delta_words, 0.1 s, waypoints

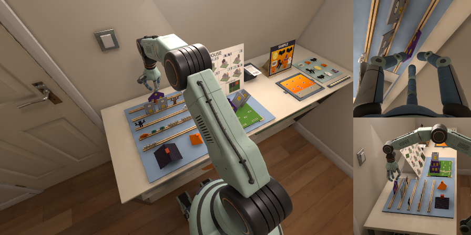R -134 566 608, 0 100 0, -44 0 90, 26, tips 0 -21 146, 18 10 147, -18 10 147. Base. Camera 709, 0 82 57, 100 0 0

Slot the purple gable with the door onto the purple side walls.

R right 1 down 10 away 1 ccw 1 close 6t500504500i495498500m504498500 B500500500
